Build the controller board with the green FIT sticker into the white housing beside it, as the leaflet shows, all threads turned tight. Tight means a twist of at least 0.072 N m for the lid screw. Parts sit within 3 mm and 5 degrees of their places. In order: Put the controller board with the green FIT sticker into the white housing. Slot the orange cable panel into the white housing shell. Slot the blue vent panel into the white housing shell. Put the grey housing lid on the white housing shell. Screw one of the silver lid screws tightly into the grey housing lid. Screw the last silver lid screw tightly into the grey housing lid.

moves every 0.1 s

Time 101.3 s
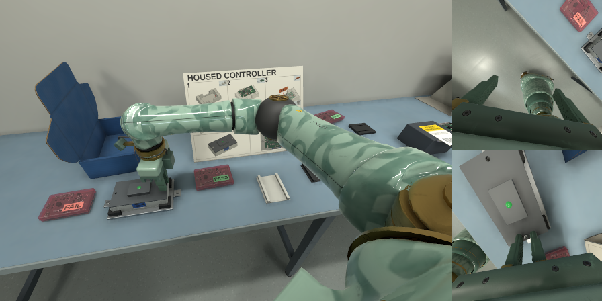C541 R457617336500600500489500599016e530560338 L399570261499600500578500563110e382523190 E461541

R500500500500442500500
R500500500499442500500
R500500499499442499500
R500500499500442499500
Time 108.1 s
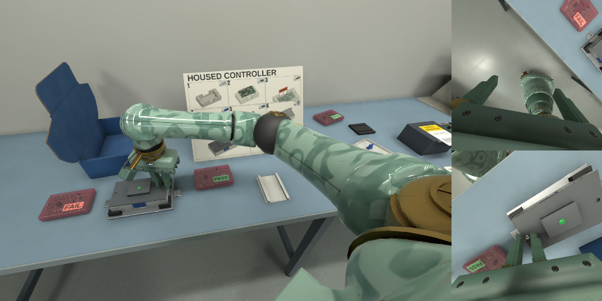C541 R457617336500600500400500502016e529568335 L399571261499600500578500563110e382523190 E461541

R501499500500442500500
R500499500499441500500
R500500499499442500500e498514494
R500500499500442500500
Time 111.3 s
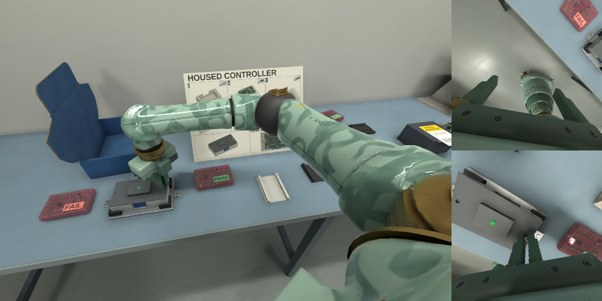C541 R457618336499600500568501574008e530557338 L399571261499600500578500563110e382523190 E461541

R503500500500558500500
R503500500500559500500
R503500500500558500500
R502500500500558500500
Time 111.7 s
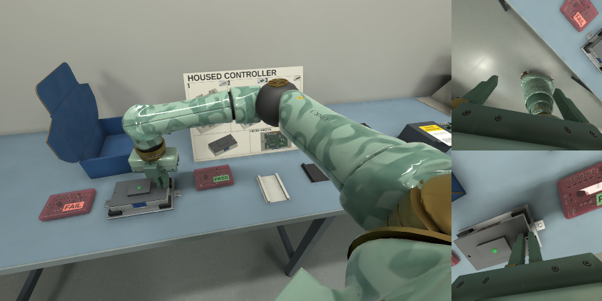C541 R457618336499600500600501494008e529552339 L399571261499600500578500563110e382523190 E461541

R502500500500559500500
R502500500501555500500
R501500500501533500500
R501500500501511500500
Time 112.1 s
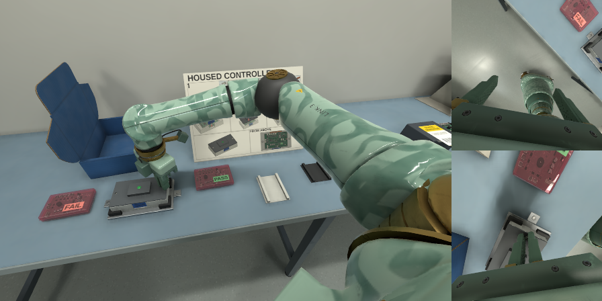C541 R457618336500600500577500436008e528548339 L399571261499600500578500563110e382523190 E461541

hold
hold
R501500500500500500510
R501499500500496500508
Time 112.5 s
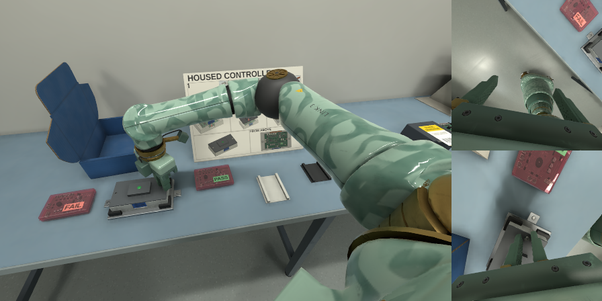C541 R457618336500600500577500436018e528548339 L399571261499600500578500563110e382523190 E461541

R501499500500475499500
R500499499500453499500
R500500499500444500500
R500500500500443500500e503515500
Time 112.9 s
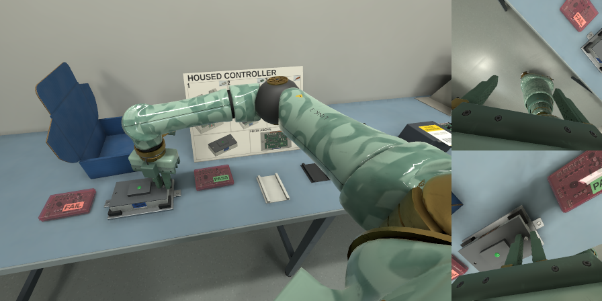C541 R457618336500600500600500499016e529551339 L399571261499600500578500563110e382523190 E461541

R500500500500442500500
R500500500500442499500
R501500499500443499500
R501500499499443499500
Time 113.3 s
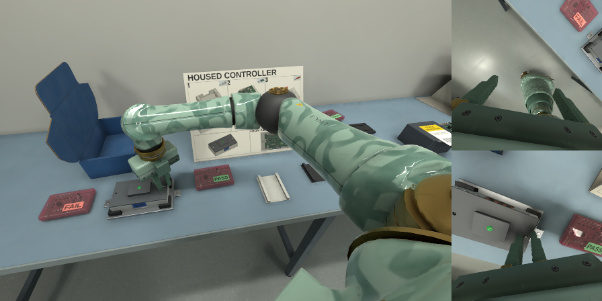C541 R457617336500600500564500577016e530557338 L399570261499600500578500563110e382523190 E461541

R501500499499443499500
R500500499500443500500
R500500500500442500500
R501500500500442499500
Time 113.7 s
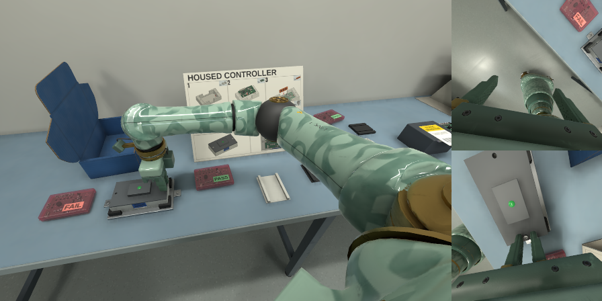C541 R457617336500600500481500598016e530561337 L399570261499600500578500563110e382523190 E461541

R501500499500443499500
R500500499499443499500
R500500500499442499500e499514496
R500500499500442500500
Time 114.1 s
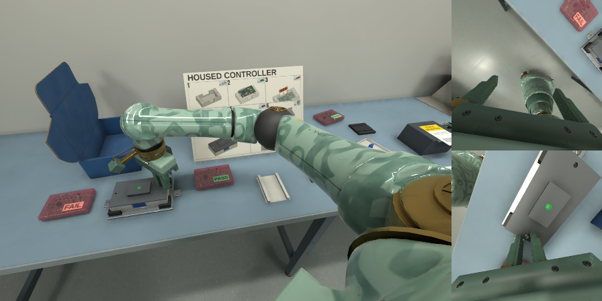C541 R457617336500600500412500548016e530566336 L399570260499600500578500563110e382523190 E461541

R500500499500442500500
R500500499500442500500
R500500499500442500500
R501501500500447499484
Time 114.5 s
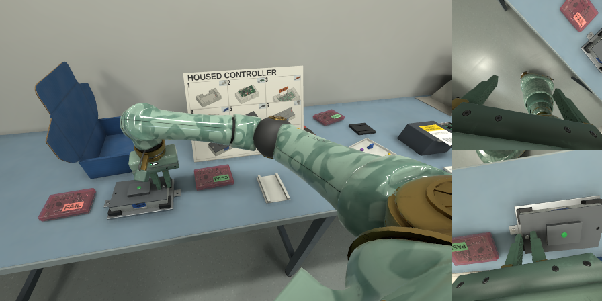C541 R457617336500600500407500463016e530571335 L399570260499600500578500563110e382523190 E461541

R501501500500467499500
hold
hold
R502501500500504500500
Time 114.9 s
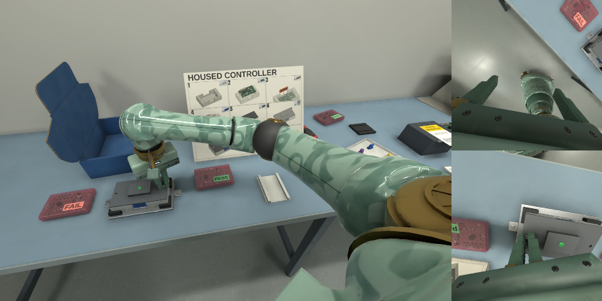C541 R457617336500600500416500446008e529572334 L399570260499600500578500563110e382523190 E461541

R502501500500525500500
R502501500500547500500
R502501500500557500500
R502501500500560500500e501492503
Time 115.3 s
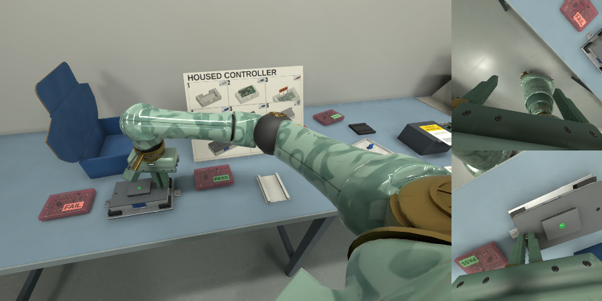C541 R457617336500600500401500512008e530569335 L399570260499600500578500563110e382523190 E461541

R502501500500559500500
R502501500501559500500
R502501501501559500500
R501501501500559500500
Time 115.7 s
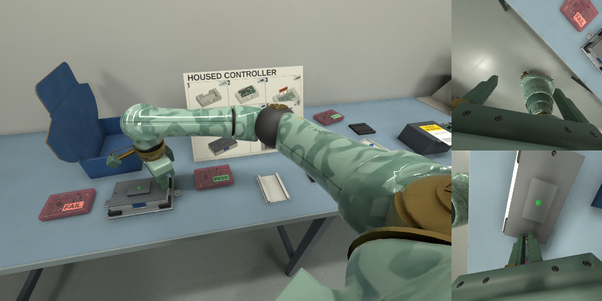C541 R457617336500600500446500584008e530565337 L399570261499600500578500563110e382523190 E461541

R501501501501559500500
R501501501501559500500
R501501501501559500500
R501501501501559500500
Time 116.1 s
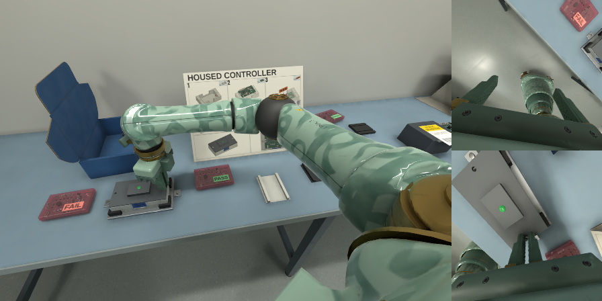C541 R457617336500600499531501595008e530560338 L399570261499600500578500563110e382523190 E461541

R501501502501559500500
R501501502501559500500
R501501502501559500500
R501501502501559500500
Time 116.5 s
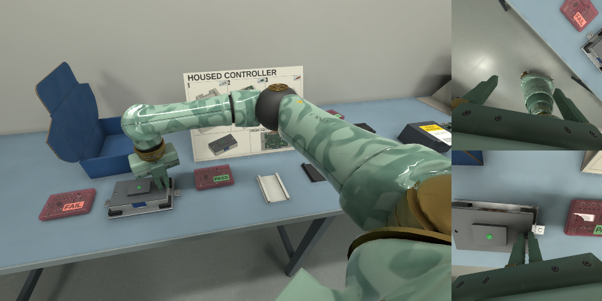C541 R457617336500600500593500537008e529555339 L399570261499600500578500563110e382523190 E461541

R501501502501559500500
R502501501501559500500
R502501501501559500500
R502501501501555500500
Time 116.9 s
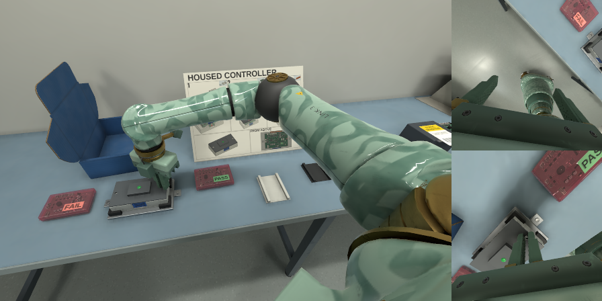C541 R457617336500600500588500453008e529550339 L399570260499600500578500563110e382523190 E461541

R502501501500535500500
R502501501500513500500
hold
hold
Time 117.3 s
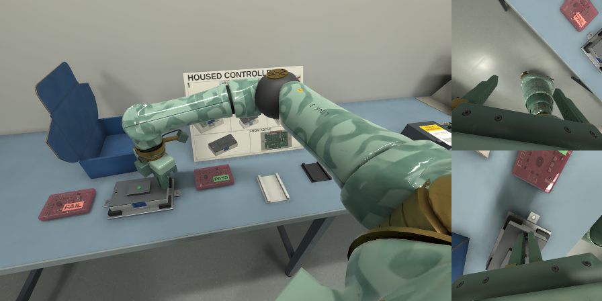C541 R457617336499600500577500436008e529548339 L399570260499600500578500563110e382523190 E461541

R501500501501501499510
R501500501500497499508
R501500500500476500500
R501500500500454500500e503513500
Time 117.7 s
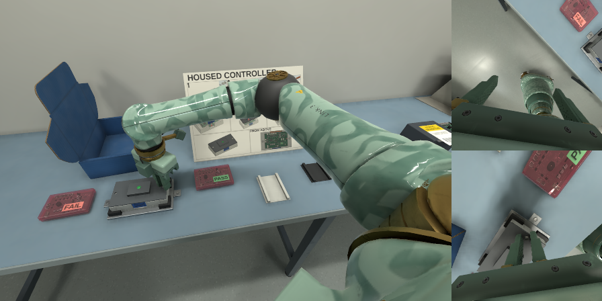C541 R457617336500600500586500449016e529549339 L399570260499600500578500563110e382523190 E461541

R501500500500444499500
R501500500500442499500
R500500499500442500500
R500500499499442500500
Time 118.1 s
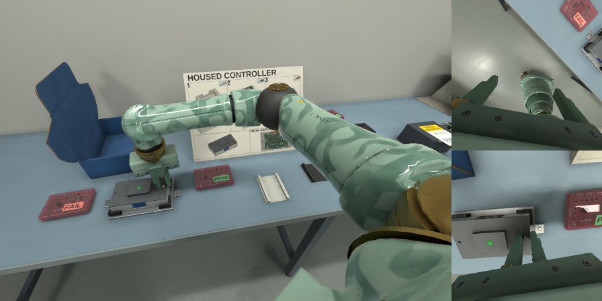C541 R457618336499600500590500543016e530555338 L399570261499600500578500563110e382523190 E461541

R501500499499442499500
R501500500500442499500
R500502500500441499500
R500504499500446499484
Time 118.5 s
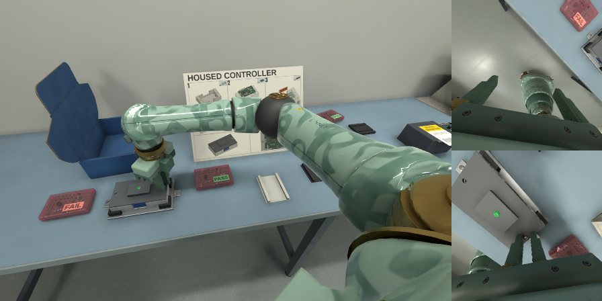C541 R457618336500600500524500597015e530559338 L399570261499600500578500563110e382523190 E461541

R501505499500466500500
hold
R502505501500498499500
R502505501500504499500
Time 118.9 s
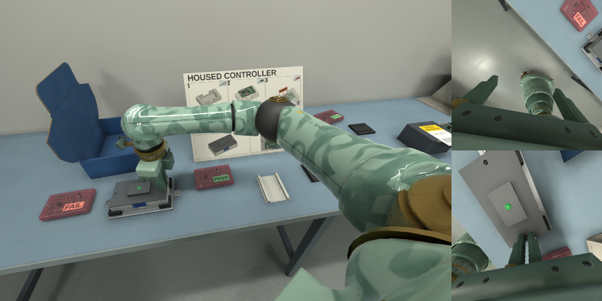C541 R457618336499600500505500600008e530561338 L399571261499600500578500563110e382523191 E461541

R502505501500525499500
R502505501500548499500
R502504501501558500500
R502504501501560500500
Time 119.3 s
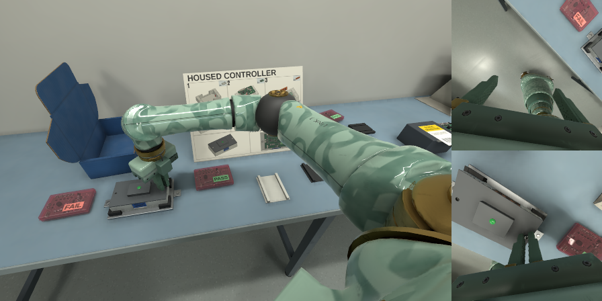C541 R457618336499600499566501575008e530558338 L399571261499600500578500563110e382523191 E461541

R502504501501561500500
R501504501501561499500
R501504502501561500500
R501504502501561500500
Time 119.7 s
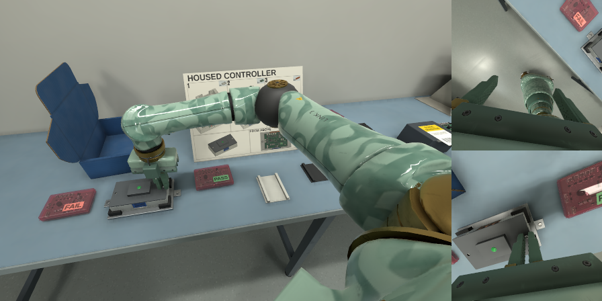C541 R457618336499600500600501494008e529553339 L399570261499600501578500563110e382523191 E461541

R502504503501561500500
R502504502501557500500
R502504502501535500500
R502504501500513499500
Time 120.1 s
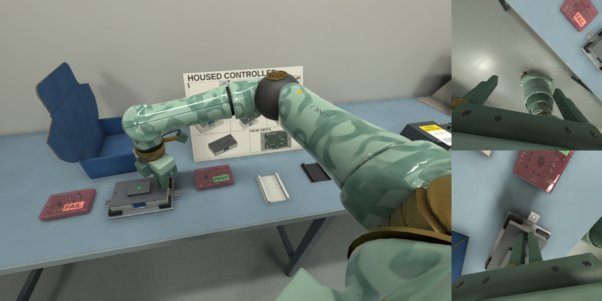C541 R457618336499600500577500437008e528549339 L399570261499600500578500563110e382523191 E461541

hold
hold
R502504501501502500510
R502504501501502500508
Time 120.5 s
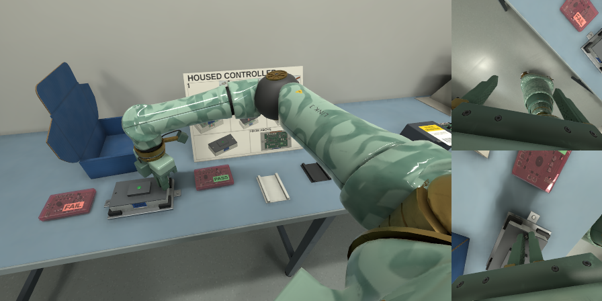C541 R457618336499600500576501435017e528548339 L399570261499600500578500563110e382523190 E461541

hold
hold
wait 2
R502497501
R504490501500500499500
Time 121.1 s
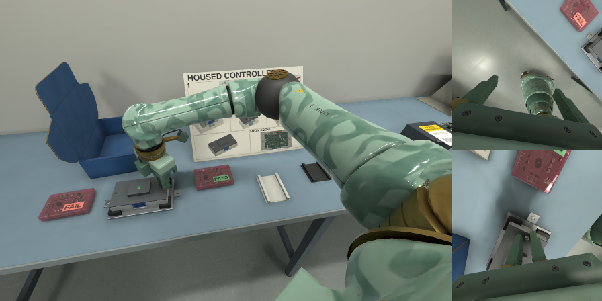C541 R457617336500600500576500435016e529548339 L399570261499600500578500563110e382523190 E461541

R514483502500496500500
R529482502500491500503
R546488504500485500500e545498508
R557495507500481500500e558504506
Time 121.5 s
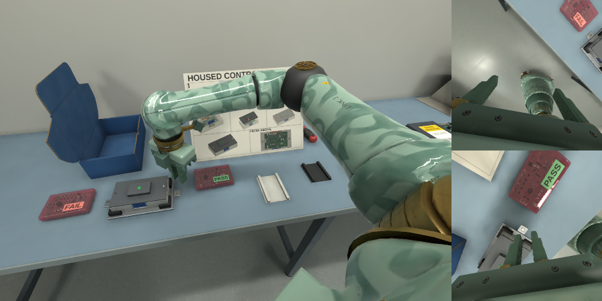C541 R472611338500600501586501449019e541545341 L399571261499600500578500563110e382523190 E461541

R562499507500480500500
R564500506499480499500
R563499506499480499500
R563500507499480499503
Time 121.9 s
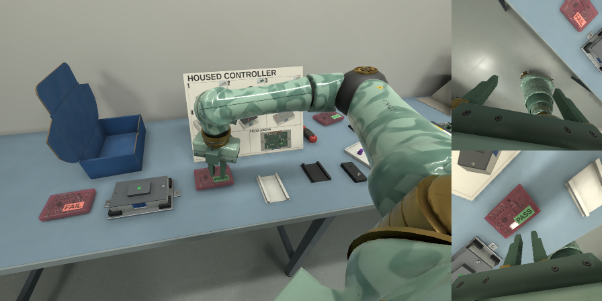C541 R500611341499600500598501478019e569547340 L399571261500600500578500563110e382523190 E461541

R563500507500480499500
R563500506500480499500
R564500506499480499500
R563500507499480499500
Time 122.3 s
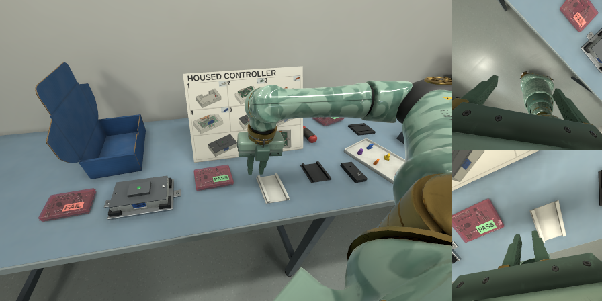C541 R527611344499600500600501509022e595548328 L398571261499600500578500563110e382523190 E461541

R564500507500480499500
R563500506500480499503
R563500507500480499500
R563500507500480499500e531500459
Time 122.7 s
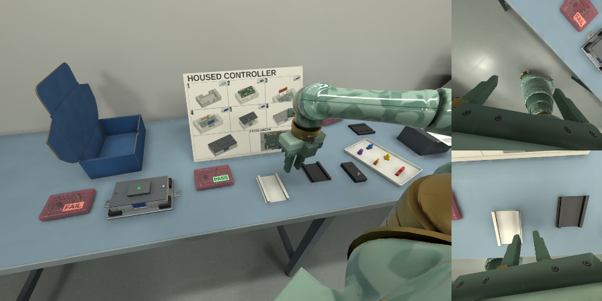C541 R554611348499600501592501539025e613546310 L398571261499600500578500563110e381523190 E461541

R563500506499480499500
R562500506499480499500
R563501507500479499500e516504466
R563502507500479499500e513506469
